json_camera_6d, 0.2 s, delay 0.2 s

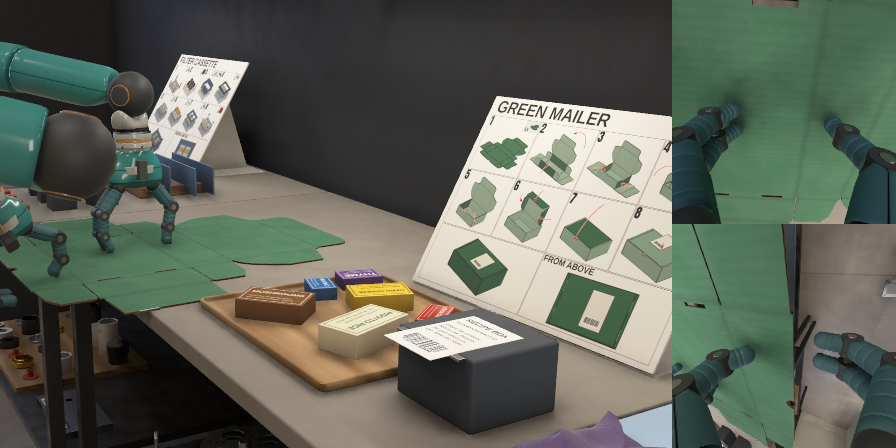R -433 90 1299, 25 79 55, -77 51 -38, 54, tips 0 -36 133, 12 35 134, -12 35 134. L -325 24 1488, 1 98 19, 84 -11 53, 84, tips 0 50 145, 12 -51 146, -12 -50 146. Base. Camera 385, 1 -97 -23
{"right": {"position": [-0.433, 0.090, 1.299], "rotation": [0.584, 0.333, -0.740, -0.772, 0.509, -0.380], "gripper": 0.054, "thumb": [0.000, -0.036, 0.133], "index": [0.012, 0.035, 0.134], "middle": [-0.012, 0.035, 0.134]}, "left": {"position": [-0.325, 0.024, 1.488], "rotation": [-0.539, -0.155, 0.828, 0.842, -0.106, 0.529], "gripper": 0.084, "thumb": [0.000, 0.050, 0.145], "index": [0.012, -0.051, 0.146], "middle": [-0.012, -0.050, 0.146]}, "base": [0.000, 0.000, 0.000]}

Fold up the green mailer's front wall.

{"right": {"position": [-0.401, 0.085, 1.318], "rotation": [0.591, 0.331, -0.736, -0.753, 0.554, -0.356], "gripper": 0.054, "thumb": [0.000, -0.036, 0.133], "index": [0.012, 0.035, 0.134], "middle": [-0.012, 0.035, 0.134]}, "left": {"position": [-0.326, 0.040, 1.492], "rotation": [-0.538, -0.154, 0.829, 0.843, -0.088, 0.531], "gripper": 0.086, "thumb": [0.000, 0.053, 0.146], "index": [0.012, -0.050, 0.147], "middle": [-0.012, -0.051, 0.146]}, "base": [0.000, 0.000, 0.000]}
